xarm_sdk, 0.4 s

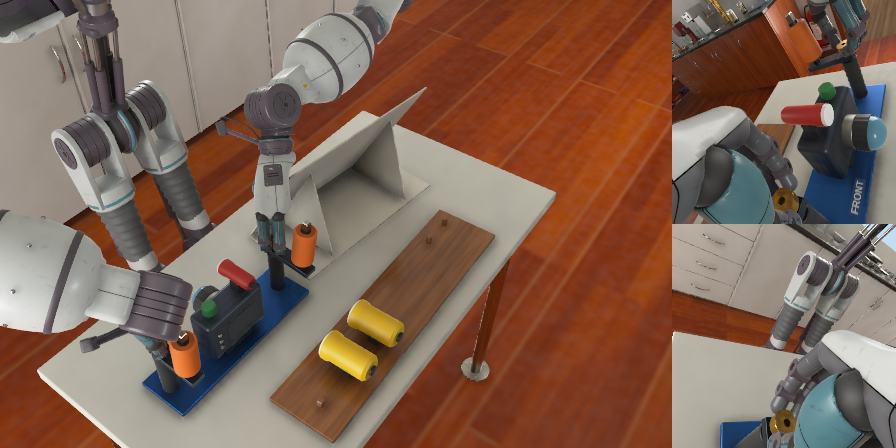R 480 -371 155, 0 1 -100, -86 52 1, 18, tips 21 39 152, 34 77 153, 8 78 153. L 477 -69 157, 1 -1 -100, -70 72 -1, 20, tips 21 -37 153, 33 -76 154, 9 -78 154. Base. Camera 1124 -718 1080, -43 57 -70, 80 60 0
right.set_servo_cartesian([480.1, -370.9, 154.9, 179.6, 0.5, -121.2])
right.set_gripper_position(129)
right.move_thumb(21.1, 39.2, 152.3)
right.move_index(33.8, 77.3, 153.4)
right.move_middle(8.1, 77.9, 153.0)
left.set_servo_cartesian([477.5, -69.3, 156.5, -179.5, 0.0, -136.0])
left.set_gripper_position(142)
left.move_thumb(21.4, -36.8, 152.9)
left.move_index(33.3, -76.2, 154.2)
left.move_middle(8.8, -77.9, 154.4)
base.move(0.0, 0.0, 0.0)

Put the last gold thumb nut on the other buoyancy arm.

right.set_servo_cartesian([479.4, -368.4, 152.7, 179.9, 0.4, -122.0])
right.set_gripper_position(21)
right.move_thumb(21.5, 60.2, 145.3)
right.move_index(31.8, 65.7, 149.5)
right.move_middle(7.9, 67.3, 149.3)
left.set_servo_cartesian([477.6, -68.5, 155.3, -179.6, 0.0, -137.2])
left.set_gripper_position(35)
left.move_thumb(22.5, -52.9, 148.7)
left.move_index(32.4, -70.3, 153.0)
left.move_middle(8.5, -67.9, 150.4)
base.move(-0.2, 0.2, 0.0)
